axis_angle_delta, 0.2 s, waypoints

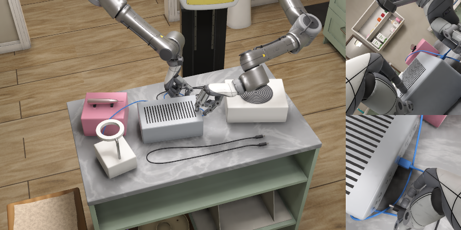R 566 -156 36, 20 62 -76, 7 -78 -62, 0, tips 18 40 122, 19 61 124, 7 48 67, -11 47 60. L 711 -113 92, 23 -52 -82, 8 85 -52, 7, tips 16 -34 134, 16 -68 135, 7 -47 80, -11 -43 72. Base. Camera 2025 -300 1338, -72 4 -69, 8 100 -3

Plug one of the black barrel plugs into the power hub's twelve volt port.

right position: 0.1 0.1 0.1; gripper: 0.0; thumb: 0.1 0.9 -0.3; index: 0.2 -1.0 -0.5; middle: 0.0 0.0 0.0; ring: 0.0 -0.1 0.0
left position: 0.0 0.2 0.1; gripper: 0.7; thumb: 0.0 0.0 0.0; index: 0.0 0.0 0.0; middle: 0.0 0.0 0.0; ring: 0.0 0.0 0.0
base: 0.0 0.0 0.0
